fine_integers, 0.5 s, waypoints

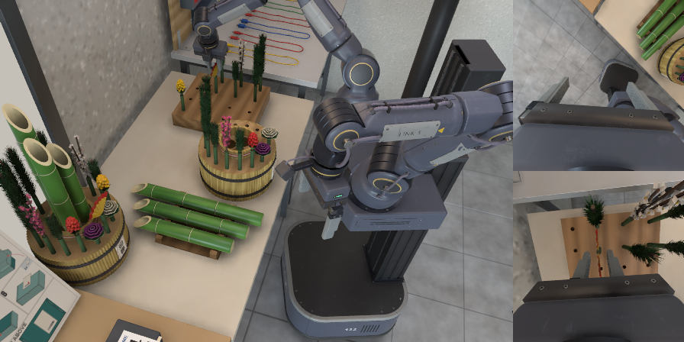R 514 -444 181, -11 -29 -95, -94 34 0, 30. L 296 403 433, 3 1 -100, 26 -97 0, 110. Base. Camera 465 936 1142, -6 -67 -74, -100 5 3
51400,-44414,18135,16501,-23497,2578,3035,29585,40303,43270,-31097,-4070,-507,11000,0,0,0

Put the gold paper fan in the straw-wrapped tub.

51172,-45017,16216,16516,-23502,2592,2735,29596,40296,43270,-31097,-4071,-505,11000,6,1,1
